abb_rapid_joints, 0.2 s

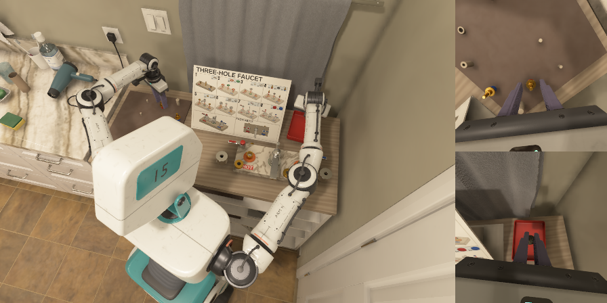R joints 100 7 -101 31 96 -64 16, 769 -138 143, 50 8 -86, 15 -99 -1, 13. L joints 110 61 -121 68 -76 82 -8, 507 509 44, 0 0 -100, 20 98 0, 46. Torso joints 293. Base. Camera -54 -275 1115, 41 29 -86, 56 -83 -1
T_ROB_R: MoveAbsJ [99.8,7.2,-101.0,31.0,95.6,-63.6,16.4], vmax, fine, tool0;
T_ROB_R: g_MoveTo 13.0;
T_ROB_L: MoveAbsJ [109.9,61.0,-120.8,67.6,-76.3,81.7,-8.4], vmax, fine, tool0;
T_ROB_L: g_MoveTo 45.9;
Set_torso [292.9];
Set_base [0.0,0.0,0.0];

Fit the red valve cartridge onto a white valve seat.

T_ROB_R: MoveAbsJ [95.9,8.2,-101.9,33.8,92.1,-58.8,19.8], vmax, fine, tool0;
T_ROB_R: g_MoveTo 0.0;
T_ROB_L: MoveAbsJ [109.8,61.0,-120.8,67.5,-76.2,81.7,-8.6], vmax, fine, tool0;
Set_base [0.0,0.1,0.0];
